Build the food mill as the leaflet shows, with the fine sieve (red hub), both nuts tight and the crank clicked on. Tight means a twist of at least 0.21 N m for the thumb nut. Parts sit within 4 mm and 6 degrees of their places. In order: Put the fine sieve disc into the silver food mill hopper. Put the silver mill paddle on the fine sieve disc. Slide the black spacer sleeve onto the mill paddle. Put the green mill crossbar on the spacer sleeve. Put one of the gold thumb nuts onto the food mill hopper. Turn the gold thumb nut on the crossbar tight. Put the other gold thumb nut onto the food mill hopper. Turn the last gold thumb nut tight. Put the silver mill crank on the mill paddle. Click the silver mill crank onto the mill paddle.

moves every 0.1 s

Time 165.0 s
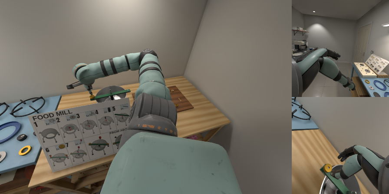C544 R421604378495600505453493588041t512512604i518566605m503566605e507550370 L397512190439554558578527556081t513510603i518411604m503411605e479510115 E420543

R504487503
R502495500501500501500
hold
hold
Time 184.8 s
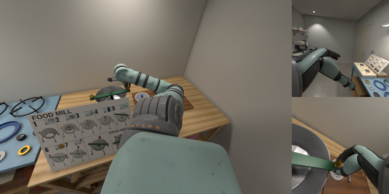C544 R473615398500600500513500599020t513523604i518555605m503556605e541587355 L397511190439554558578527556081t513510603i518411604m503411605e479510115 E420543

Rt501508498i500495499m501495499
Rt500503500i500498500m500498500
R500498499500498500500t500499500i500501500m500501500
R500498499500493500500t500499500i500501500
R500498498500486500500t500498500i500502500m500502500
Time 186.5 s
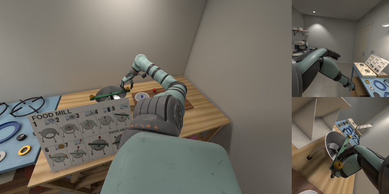C544 R474615397500600500409500459032t513517604i518561605m503562606e542582356 L397511190439554558578527556081t513510603i518411604m503411605e478510115 E420543

R499498501500465500500
R499498501500478499500
R499498499500489499500
hold
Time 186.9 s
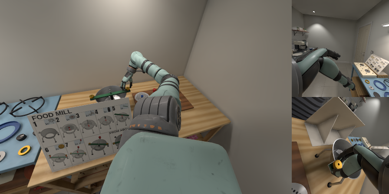C544 R474615397500600500431500428032t513517604i518561605m503562606e534577362 L397511190439554558578527556081t513510603i518411604m503411605e479510115 E420543

hold
hold
Rt500503500i500498500m500496499
R500499499500501500500t500505500i500496500m500494499
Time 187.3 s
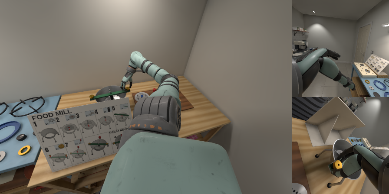C544 R474615397500600500431500428031t513517604i518561605m503562606e534577362 L397511190439554558578527556081t513510603i518411604m503411605e478510115 E420543

Rt500505500i500496500
R500498499500501500500t500505500i500496500m500495500
R500498499500502500500t500499500i500496500m500496500
R500498499500503500500i500496500m500496500
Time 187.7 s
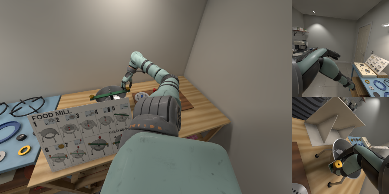C544 R474615397500600500429500429023t513520605i518556605m503555605e535577361 L397511190439554558578527556081t513510603i518411604m503411605e479510115 E420543

R500498499500507500500i500496500m501500500
R500499499500514500500t500505499i499499499m501499499e509509493
R500499499500531499500t501510498i499497499m500498499
R500499500500547499500t501512498i499496499m500497499
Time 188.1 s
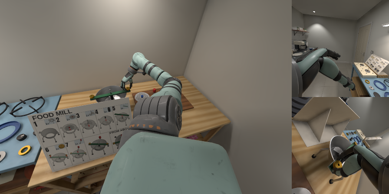C544 R474615397501600500413501450022t512521604i518554605m504555605e540581358 L397511190439554558578527556081t513510603i518411604m503411605e479510115 E420543

R500498500500553500500t501509498e531517476
R500498500501554501500t501509498i500494498m500496499
R499499501501555501500i500493498e523507481
R499499501500555500500t500509498m500495498
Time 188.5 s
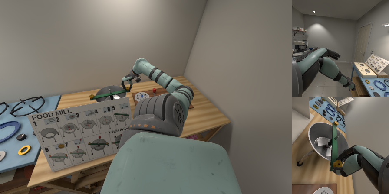C544 R473615398501600500405501530020t513522604i518555605m503555605e552585349 L397511190439554558578527556081t513510603i518411604m503411605e479510115 E420543

R500499500500554500500e507500494
R500499500500554501500
R500499501500555500500
R501499501500555500500
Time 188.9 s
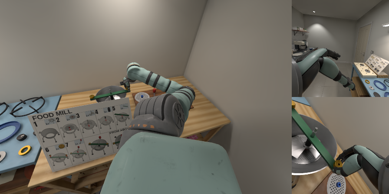C544 R473615398500600499457501590020t513522604i518555605m503555605e551584350 L397511190439554558578527556081t513510603i518411604m503411605e479510115 E420543

R501499500500555500500
R501499500500551499500
R501498500500532499500e477494515
hold
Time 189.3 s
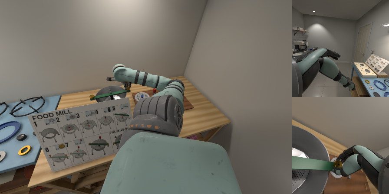C544 R474615398500600500524500597020t513522604i518554605m503555605e541581358 L397511190440555558578527556081t513510603i518411604m503411605e479510115 E420543

R502498499500502500500t500508498i499495499m500496499
Rt500507498i499496499m500497499
Rt500509498i499495498
Rt499507498i500496498
R501499499t500502500i500499500m500499500
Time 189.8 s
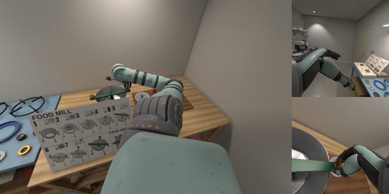C544 R474615398500600500526500597021t513522604i518554605m503555605e540581358 L397511190439554558578527556081t513510603i518411604m503411605e479510115 E420543

R501499499500498500500t500499500i500501500m500501500
R501498499500492500500t500499500i500501500m500502500
R501499499500484500500t500498500i500502500m500502500
R501499498500468501500t500498500i500503500m500503500
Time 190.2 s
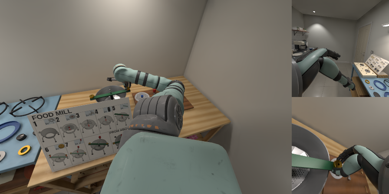C544 R474615398501600500514500599025t513519605i518556605m503557605e542582356 L397511190439554558578527556081t513510603i518411604m503411605e479510115 E420543

R500499498500453501500t500496500i500505500m500505500
R500498499501446500500t499497500
R500497500501445501500i500503500
R500498500500445501500
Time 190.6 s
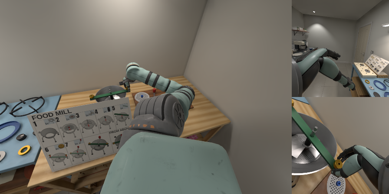C544 R473615398501600499441501581032t513516605i518561605m503561605e553584349 L397511190439554558578527556081t513510603i518411604m503411605e478510115 E420543

R500498500500445501500e504498498
R500498500500445501500
R499498500500445501500e483498513
R499498499499445501500
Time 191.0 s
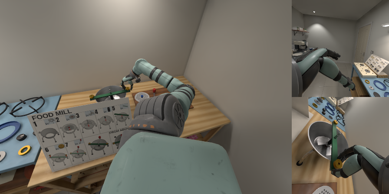C544 R474615398501600501401501511033t512516605i518562605m503562605e550583351 L397511190439554558578527556081t513510603i518411604m503411605e478510115 E420543

R499498498499445501500t500501500
R499497499499445501500
R499497499500449500500
R499497499500468500500
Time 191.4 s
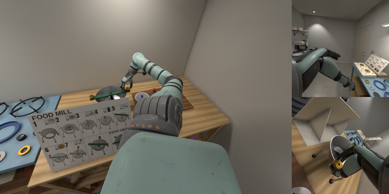C544 R474616397500600500424500435032t513517605i518562605m503562605e537577361 L397511190439554558578527556081t513510603i518411604m503411605e478510115 E420543

R500497499
R501497499500498500500
hold
hold
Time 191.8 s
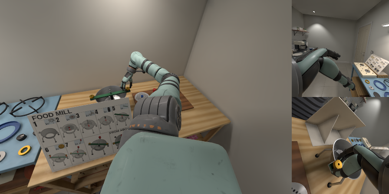C544 R474615398500600500431500428032t513517605i518562605m503562605e535575362 L397511190439554558578527556081t513510603i518411604m503411605e479510115 E420543

Rt500503500i500498500m500497500
Rt500505500i500496500m500495500
R499499499500501499500t500505500
R499498499500502500500t500505500i500496500m500495500
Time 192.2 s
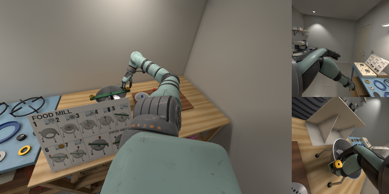C544 R474615398500600500430500428026t513520605i518559605m503558605e535575362 L397511190439554558578527556081t513510603i518411604m503411605e479510115 E420543

R500498499500502500500t500500499i500496500m500495500
R500498498500503500500t500500499i500496500m500495500
R499498498500507500500t500502500i500501500m501500500
R500498499500514500500t500508499i500499499m500500499e510509493
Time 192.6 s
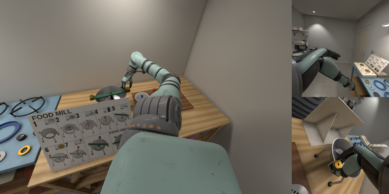C544 R474615397500600500426500433024t513519604i518556605m503554606e536576361 L397511190439554558578527556081t513510603i518411604m503411605e479510115 E420543

R500499499500531500500t501513498i499496499m500499499
R500499499500546500500m500497499
R500498499500553500500i499495499m500496499
R500498499500555500500t502511497e531508477
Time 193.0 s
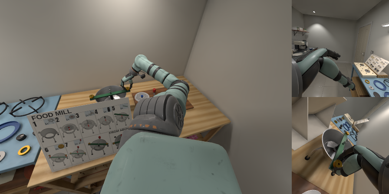C544 R473615398501600499401501488021t512522605i518556605m503555605e547581354 L397511190439554558578527556081t513510603i518411604m503411605e478510115 E420543

R499498500501555500500i500494498m500495498e524505481
R499498500501555500500
R499498499500555501500e508498495
R499498500500554501500
